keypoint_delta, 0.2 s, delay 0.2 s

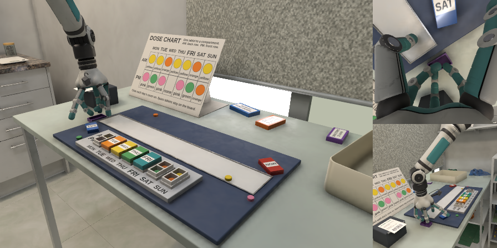R -314 344 919, 12 99 -12, -72 17 67, 63, tips 0 -65 147, 112 -37 130, 16 22 147, -16 21 146, 6 2 133. Base. Camera 383, 0 40 92, 100 1 0

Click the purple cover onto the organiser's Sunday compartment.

R509485507458505477509498525t500500500i500500499m500500499r501501500l500500499 B500500500
